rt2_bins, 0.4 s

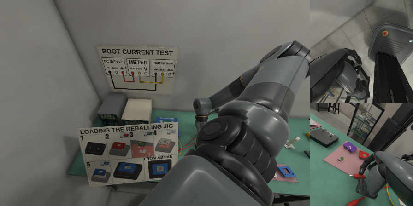R 153 -484 820, -11 -9 -99, -67 75 1, 2, tips 17 30 108, 24 52 109, 6 44 66, -13 42 59. L 102 225 724, -66 -64 -39, 0 -52 85, 29, tips 17 -15 108, 27 -77 109, 6 -44 75, -13 -40 67. Base. Head -43 45. Camera 109 -56 1447, 52 -49 -70, -68 -73 0

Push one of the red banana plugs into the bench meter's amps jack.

0 176 156 172 151 106 133 255 128 128 128 127 128 127 128 129 128 128 128 128 128 128 128 128 128 128 178 128 128 128 128 128 128 128 128 128 128 128 128 128 128 128 128 128
